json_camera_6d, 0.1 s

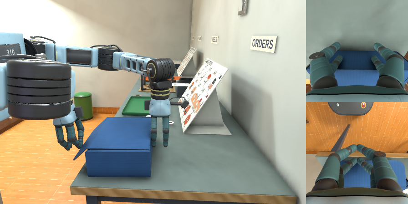R -255 137 698, 14 95 29, 2 -29 96, 0, tips 19 -7 131, 19 6 131, -19 6 131, -19 -6 130. L 22 112 717, 0 95 30, -2 30 -95, 75, tips 19 45 131, 19 -46 131, -19 -45 131, -19 46 131. Base. Camera 379, 1 -96 -29
{"right": {"position": [-0.255, 0.137, 0.698], "rotation": [-0.991, 0.125, 0.058, 0.019, -0.294, 0.956], "gripper": 0.000, "thumb": [0.019, -0.007, 0.131], "index": [0.019, 0.006, 0.131], "middle": [-0.019, 0.006, 0.131], "ring": [-0.019, -0.006, 0.130]}, "left": {"position": [0.022, 0.112, 0.717], "rotation": [1.000, 0.009, -0.020, -0.022, 0.299, -0.954], "gripper": 0.075, "thumb": [0.019, 0.045, 0.131], "index": [0.019, -0.046, 0.131], "middle": [-0.019, -0.045, 0.131], "ring": [-0.019, 0.046, 0.131]}, "base": [0.000, 0.000, 0.000]}

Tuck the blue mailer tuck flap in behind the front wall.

{"right": {"position": [-0.253, 0.151, 0.701], "rotation": [-0.991, 0.122, 0.058, 0.020, -0.294, 0.955], "gripper": 0.000, "thumb": [0.019, -0.003, 0.129], "index": [0.019, 0.001, 0.129], "middle": [-0.019, 0.003, 0.129], "ring": [-0.019, -0.003, 0.129]}, "left": {"position": [0.022, 0.113, 0.717], "rotation": [1.000, 0.010, -0.019, -0.022, 0.299, -0.954], "gripper": 0.075, "thumb": [0.018, 0.046, 0.131], "index": [0.019, -0.046, 0.131], "middle": [-0.019, -0.045, 0.131], "ring": [-0.019, 0.045, 0.131]}, "base": [0.000, 0.000, 0.000]}
